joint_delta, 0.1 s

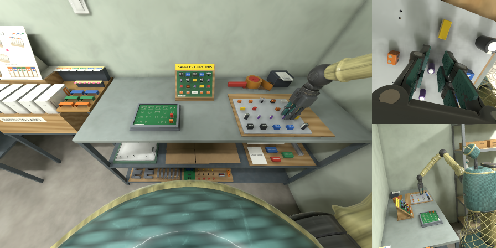R joints 162 47 -15 109 -53 -49 100, 585 -606 46, 0 -1 -100, -100 8 0, 24. Torso joints 510. Base. Camera 128 -7 554, 65 -5 -76, -7 -100 0

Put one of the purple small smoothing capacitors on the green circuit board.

R499500501500501500500476 B500500500
